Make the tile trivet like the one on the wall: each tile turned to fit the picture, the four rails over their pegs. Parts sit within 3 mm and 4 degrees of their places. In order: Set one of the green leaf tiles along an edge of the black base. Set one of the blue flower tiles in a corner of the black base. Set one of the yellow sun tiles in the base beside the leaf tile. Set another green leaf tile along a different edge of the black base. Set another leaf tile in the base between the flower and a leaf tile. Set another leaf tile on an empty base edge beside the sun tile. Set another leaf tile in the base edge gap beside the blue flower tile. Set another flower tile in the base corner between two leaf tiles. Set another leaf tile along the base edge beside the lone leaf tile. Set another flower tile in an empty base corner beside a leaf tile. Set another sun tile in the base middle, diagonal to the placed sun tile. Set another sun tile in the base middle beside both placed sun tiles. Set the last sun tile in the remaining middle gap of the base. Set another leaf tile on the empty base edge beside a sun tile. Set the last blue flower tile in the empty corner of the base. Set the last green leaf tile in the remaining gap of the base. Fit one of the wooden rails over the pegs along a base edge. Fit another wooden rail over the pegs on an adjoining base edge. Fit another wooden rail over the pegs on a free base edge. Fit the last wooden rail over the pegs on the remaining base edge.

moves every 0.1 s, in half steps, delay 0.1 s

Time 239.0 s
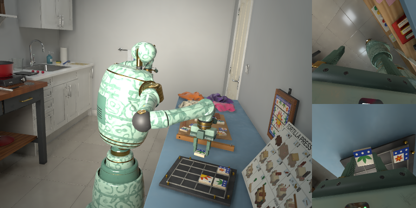C515 R560630514501600501588499453049e488588503 L487604735499600500545500411110e423571763

R486512450499484501500e477492502
R490510466500488500500e486496502
R495506480500494500500e493498501
R497500491e497498500
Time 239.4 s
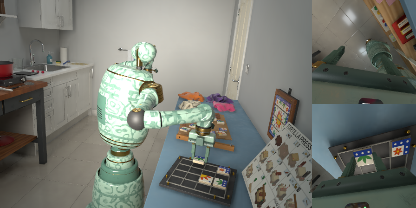C515 R558632506501600501592499461049e485587503 L487604735499600500545500411110e423571763

hold
hold
R500500500
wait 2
R500506500
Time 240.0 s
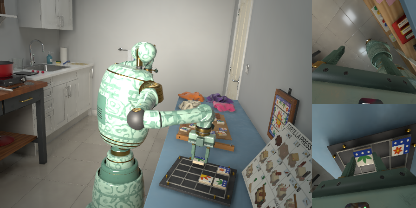C515 R557632506501600500592500461049e485587503 L487604735499600500545500411110e423570763

R500514500
R499518499500498500500
R499518499
R500512500
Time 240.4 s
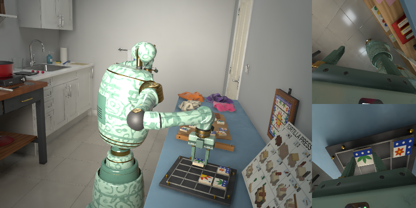C515 R558635506501600500592500462049e485588504 L487604735499600500545500411110e423570763

R499508501
hold
hold
hold
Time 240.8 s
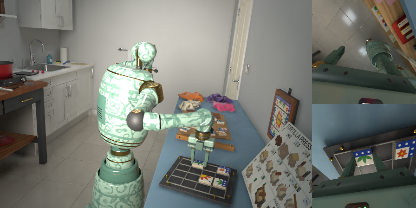C515 R557637506501600500593500462049e485588504 L487604735499600500545500411110e423570763

R500500500500500500510
R500500500500500500507
hold
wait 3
R499488499
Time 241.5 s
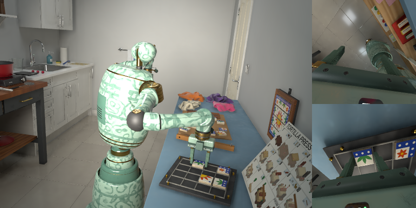C515 R557637506501600500593500462056e485588504 L487604735499600500545500411110e423570763

R500474500500500500510
R504470510e509494497
R511470526
R518474546500498500500
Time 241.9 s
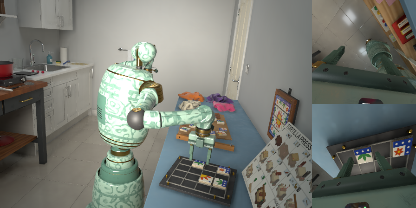C515 R558632507501600501593500462066e486587503 L486604735499600500545500411110e423571763

R525480567500496500500
R531486586500496500500
R535490596500496500500e564508495
R535494601503496500500e572510498
